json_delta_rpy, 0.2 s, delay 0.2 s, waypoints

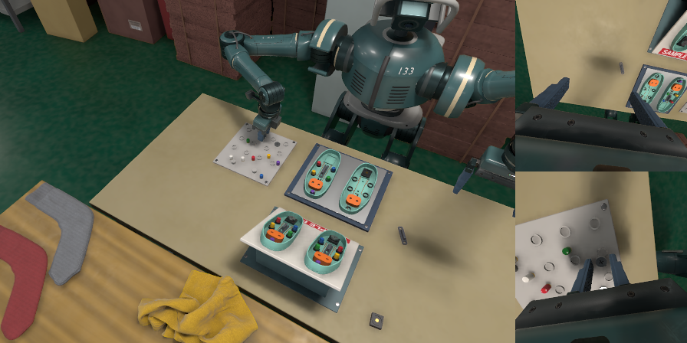R 327 -297 22, -9 -18 -98, -100 1 9, 30. L 471 342 271, -1 -1 -100, 0 -100 1, 110. Base. Camera 1094 148 897, -54 -33 -77, -52 86 -1

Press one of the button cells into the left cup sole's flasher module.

{"right": {"position": {"x": -0.1, "y": -0.1, "z": 0.4}, "rotation": {"roll": 0.1, "pitch": -0.2, "yaw": -0.3}, "grip": 0.09}, "left": {"position": {"x": 0.0, "y": 0.4, "z": -0.5}, "rotation": {"roll": 0.4, "pitch": -0.3, "yaw": 0.0}}, "base": {"forward": -0.1, "left": -0.2, "turn_left": 0.0}}
